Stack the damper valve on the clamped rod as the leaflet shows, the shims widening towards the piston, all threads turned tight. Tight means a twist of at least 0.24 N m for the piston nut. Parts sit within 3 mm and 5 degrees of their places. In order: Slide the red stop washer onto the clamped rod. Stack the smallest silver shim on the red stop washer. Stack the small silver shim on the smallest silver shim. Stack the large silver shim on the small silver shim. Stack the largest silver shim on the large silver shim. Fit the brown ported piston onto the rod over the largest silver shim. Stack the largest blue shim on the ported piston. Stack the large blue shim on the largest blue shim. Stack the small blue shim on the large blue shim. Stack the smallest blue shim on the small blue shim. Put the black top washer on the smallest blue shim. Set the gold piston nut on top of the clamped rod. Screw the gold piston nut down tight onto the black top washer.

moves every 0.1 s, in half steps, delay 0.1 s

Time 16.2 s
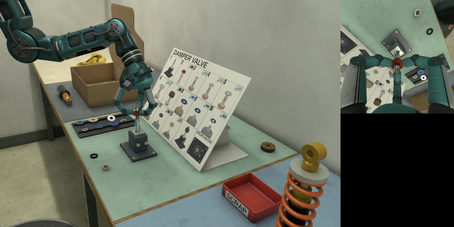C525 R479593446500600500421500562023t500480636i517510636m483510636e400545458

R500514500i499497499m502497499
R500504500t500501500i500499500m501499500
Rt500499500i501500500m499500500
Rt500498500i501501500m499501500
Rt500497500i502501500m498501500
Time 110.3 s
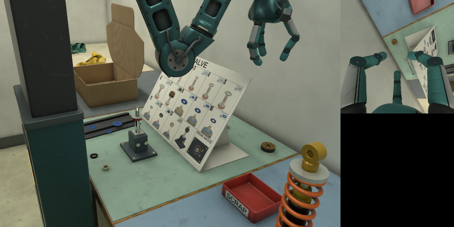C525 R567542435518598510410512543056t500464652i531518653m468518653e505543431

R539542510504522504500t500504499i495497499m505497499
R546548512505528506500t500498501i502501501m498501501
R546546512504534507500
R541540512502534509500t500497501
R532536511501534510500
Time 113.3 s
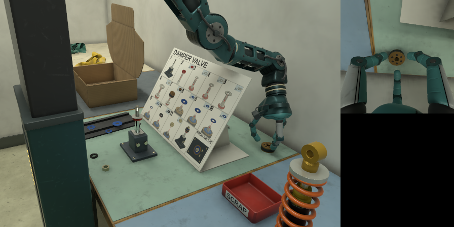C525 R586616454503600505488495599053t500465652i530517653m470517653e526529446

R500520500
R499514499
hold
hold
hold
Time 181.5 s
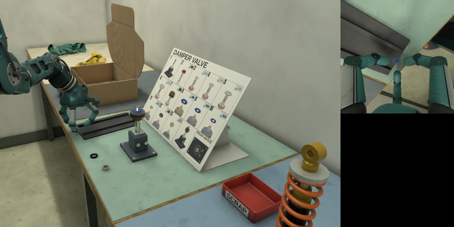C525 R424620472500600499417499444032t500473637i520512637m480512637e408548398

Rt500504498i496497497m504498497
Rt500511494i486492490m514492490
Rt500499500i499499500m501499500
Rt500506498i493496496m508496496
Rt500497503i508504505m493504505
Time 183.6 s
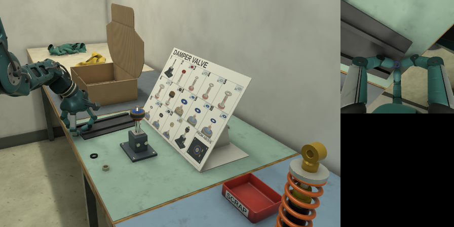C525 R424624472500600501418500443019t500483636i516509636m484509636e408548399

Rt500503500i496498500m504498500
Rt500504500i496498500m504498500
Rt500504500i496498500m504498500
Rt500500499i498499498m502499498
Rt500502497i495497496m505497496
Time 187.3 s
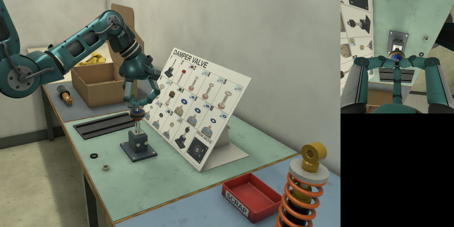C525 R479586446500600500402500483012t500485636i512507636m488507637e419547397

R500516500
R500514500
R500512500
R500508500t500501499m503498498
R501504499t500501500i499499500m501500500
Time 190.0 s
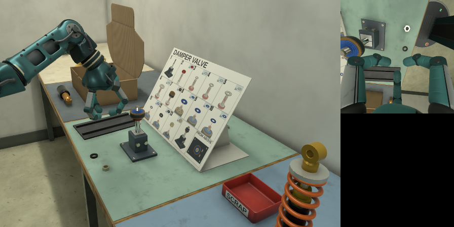C525 R453593439500600500401500485030t500476636i520512636m480512636e406549380

R462592488500502500500
R475590493
R487578498501502501500
R496564498
R500546500
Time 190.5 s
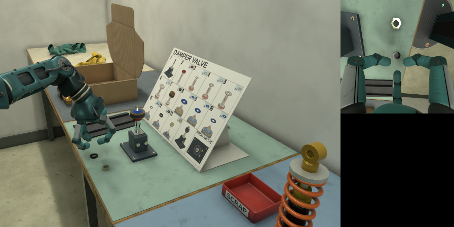C525 R446616437500600500401500486030t500476636i520512636m480512636e403548373

R500530500
R501514501
R500506500
hold
hold
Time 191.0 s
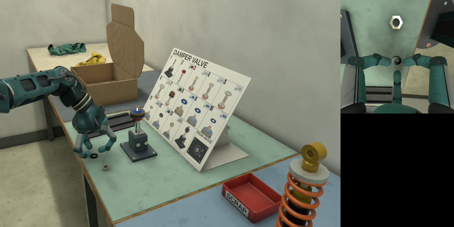C525 R446621437500600500401500487030t500476636i520512636m480512636e404548375

R501510499
R501520499
R501522499499500499500
R500516500
R500508500
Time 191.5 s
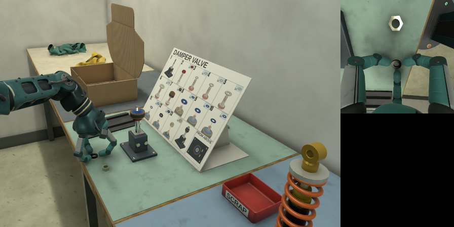C525 R446625436500600500401500486030t500476636i520512636m480512636e404548375

hold
Rt500504500i498499500m502499500
Rt500506500i496498500m504498500
hold
Rt500504500i496498500m504498500
Rt500503500i496498500m504498500
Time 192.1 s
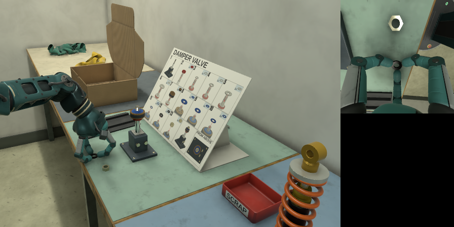C525 R446625436500600500401500486023t500481636i517510636m482510636e404548376

Rt500503500i496498500
Rt500499500i500500501m500500501
Rt500500499i498499498m502499498
Rt500502498i496498497m504498497
hold
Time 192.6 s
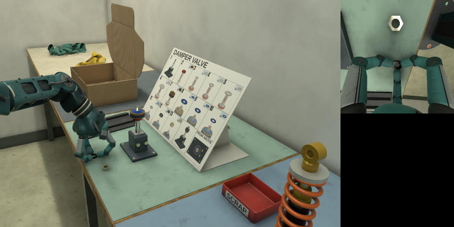C525 R446625436500600500401500486019t500482636i515509636m484509636e404548376

Rm504497498
Rt500503499
hold
R500500500
R500494500
R500486500
R500474500
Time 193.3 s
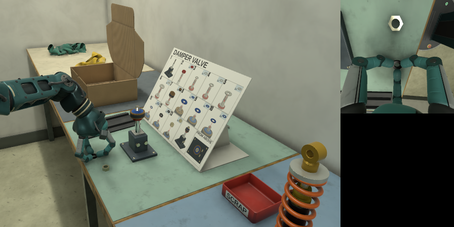C525 R446625436500600500401500486018t500483636i515509636m485509636e404548375

R503462500
R508440503500498500500
R517420506
R531406510
R542402513500498500500
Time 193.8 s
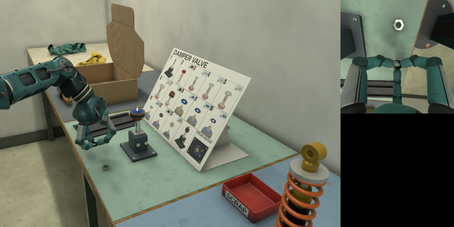C525 R448612437501600500401501486018t500483636i515509636m485509636e403548374

R550402516
R557404518499498501500
R564410520499498501500
R571422521
R577448525500498500500
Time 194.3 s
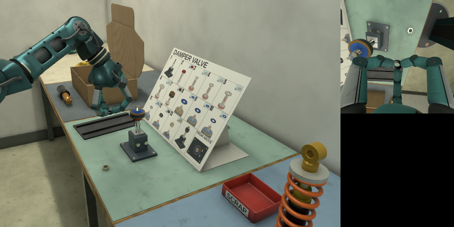C525 R461587441500600500401500484018t500483636i515509636m485509636e408549385

R575476523
R563500518
R545512513
R524518505
R507518502
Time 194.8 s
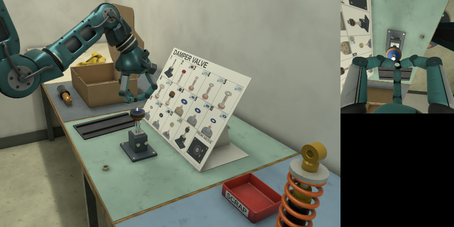C525 R478582446500600500401499483018t500483636i515509636m485509636e419547397

R500512500
hold
hold
hold
R501502501499498496500
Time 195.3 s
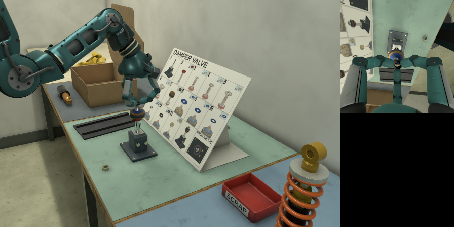C525 R479584446500600500401500483018t500483636i515509636m485509636e419547397

R504502502497498494500
R503504500497500494500
R500504500
R500510500
R500514500
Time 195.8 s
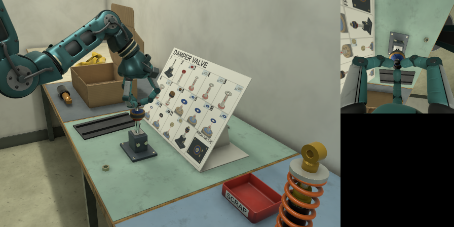C525 R479585446503600498402503483018t500483636i515509636m485509636e418547397

R500516500i497497498m503497498
R500514500i497497498m503497498
R501510499t500503498i497497498m503497498
R501506499t500502499i498498499m502498499
R501504499t500501500i499499500m501499500
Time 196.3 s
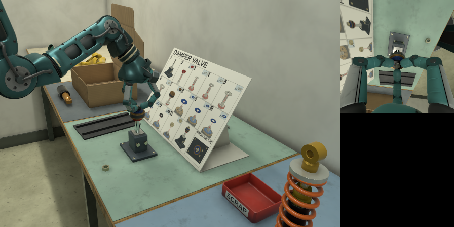C525 R479588446503600499402503483018t500483636i515508636m485509636e418547396

Rt500499500i501500500m499500500
Rt500498500i502501500m499501500
R500500500t500497500m498501500
Rt500497500i503502500m497501500
Rt500495500i504502500m496502500
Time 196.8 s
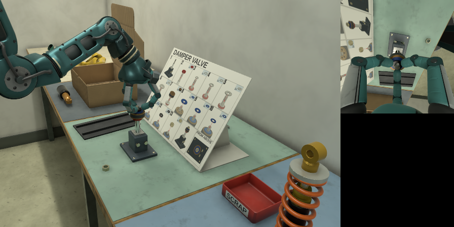C525 R479589446503600498402503483021t500481636i516509636m483510636e418547396

Ri504502500
hold
hold
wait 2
R499476499t500501500i499500500m501500500
R495456494500502500500
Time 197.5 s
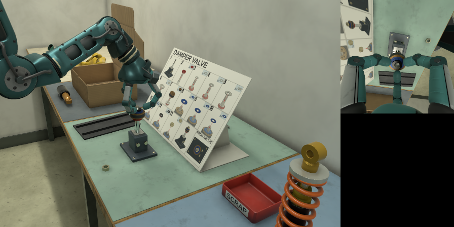C525 R479589446503600498402503483030t500476636i520512636m480512636e418547396

R476466471501506501500
R456498446500512503500
R449540436500518503500
R452570438501520501500
R456588443501520501500
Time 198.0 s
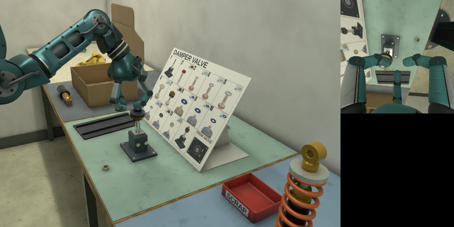C525 R472586437502600499400502491028t500477636i520511636m481511636e412549389

R458594449501520501500
R461592452501518501500
R464586455501516501500
R470574462501514501500
R478562474500510500500
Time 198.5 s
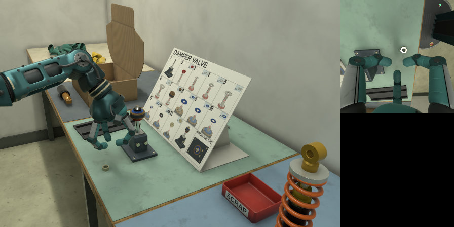C525 R461609424501600500400501507028t500477636i519511636m481511636e400548376

R488546487
R496534496
R500518500
hold
hold
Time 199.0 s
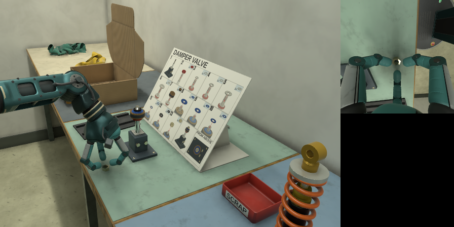C525 R458621420501600500401501512028t500477636i520511636m481511636e399548374

hold
hold
R500512500501494501500
R500524500500488503500
R500524500
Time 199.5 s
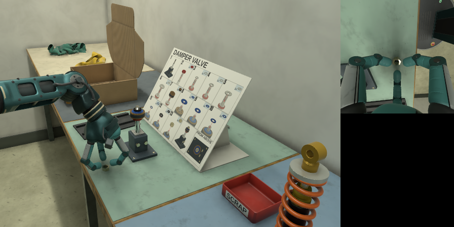C525 R458621420500600500401500510028t500477636i520511636m481511636e399548374

R500516503500496500500
hold
R500502500
hold
Rt500505500i496498500m504498500
hold
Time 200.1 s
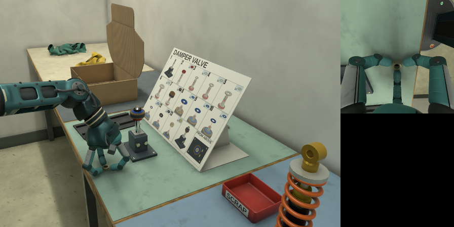C525 R458625420500600500400500506028t500477636i520511636m481511636e399548374

Rm504498500
Rt500504500i496498500m504497500
Ri496498500m504498500
Rt500504500m504497500
Rt500500499i499499499m502499498
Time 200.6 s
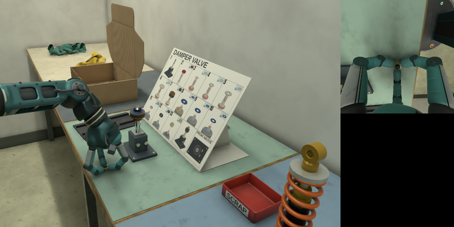C525 R458625420500600500400500506017t500484637i515509636m486508637e399548374

Rt500502498i496498497m505497496
Rt500505496i492496494m508495493
hold
hold
hold
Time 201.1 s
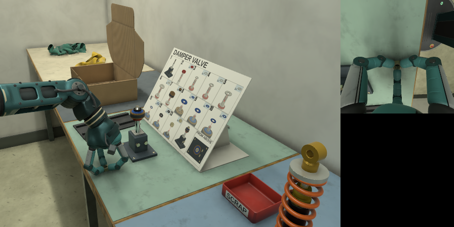C525 R458625420500600500400500506015t500484636i514508636m487508636e399548374

R500492500
R500484500
R500474500
R500464500500498500500
R501442501500490500500
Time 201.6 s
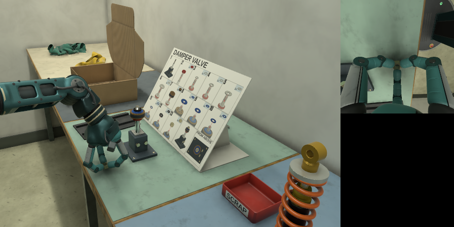C525 R458622420500600500400500506015t500484636i514508636m487508636e398548374

R505422506500482500500
R515408516500476500500
R524404529500470500500
R535408544500464500500
R544416554500462500500
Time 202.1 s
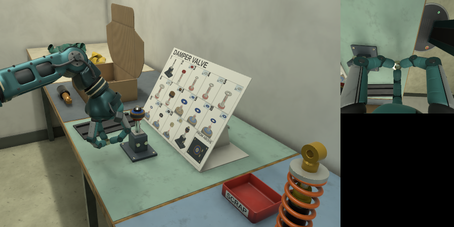C525 R461602424500600500401500489015t500484636i514508636m487508636e398547374

R550422560499464501500
R550428563499466501500
R548444562500470500500
R546462556500476500500
R536488545501484501500
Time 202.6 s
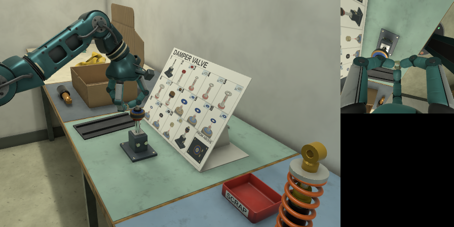C525 R473583439500600500409500459015t500484636i514508636m487508636e413548389

R527508535503490500500
R515520519
R505520506
R500512500500500500500
hold
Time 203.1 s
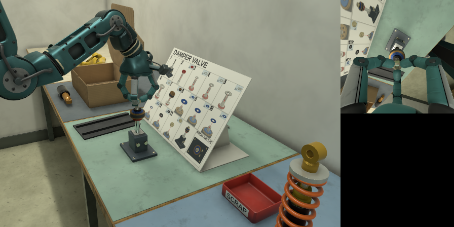C525 R479584446499600500413500451015t500484636i514508636m487508636e419547395

hold
R499504501497500500500
R500508503494500500500
R500508503
R501508501
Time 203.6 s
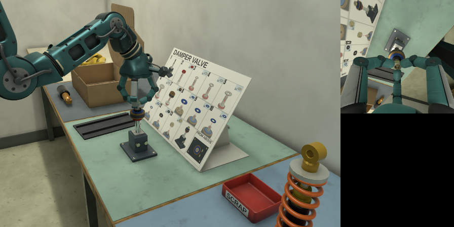C525 R479585447499600498413499451015t500484636i514508636m487508636e419547395

R500506500
R499506499
Ri493495495m506496496
hold
hold
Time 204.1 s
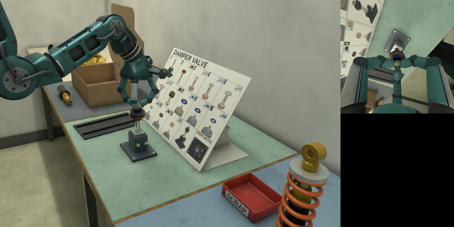C525 R479587447500600498413499451014t500484636i514508635m487507635e419547395

R500502500500520500500
R500502500500544500500
R500502500499578501500
R501502499499604501500
R501502499500616500500
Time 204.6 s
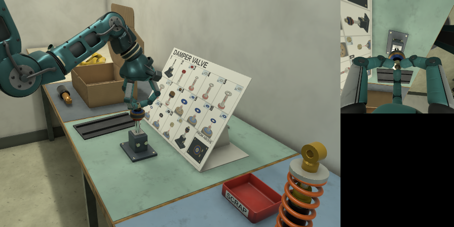C525 R479587447498600498401498489014t500484636i514508635m487507635e420547397

R500502497499616499500t500504497i495496496m505497497
R502500496499598499500t500501499i498499499m502499499
R502500496500574500500t500499500i501500500m499500500
R502500496500540500500t500498500i501501500
Rt500498500i502501500m499501500
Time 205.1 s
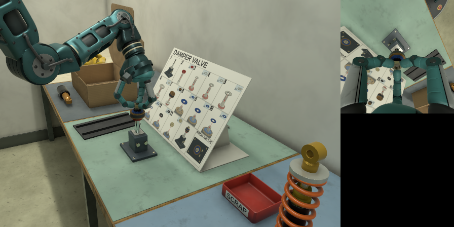C525 R479587446498600500426498567017t500483636i515508636m486508636e426544407

R501500499500502500500t500497500i502501500m499501499
Rt500497500i503501500m498501499
hold
R500500500500490500500
R496498501501452499500
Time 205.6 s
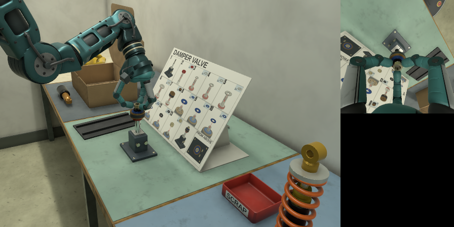C525 R479587446498600500428499569023t500480636i517510635m483510635e427543408

R494496503502408496500
R494498500502386496500t500499501m499500501
R499498499500382497500t500503501i499499501m501499501
R500500497500382500500t500505501i497498501m503498501
R501500499500396500500t500501500
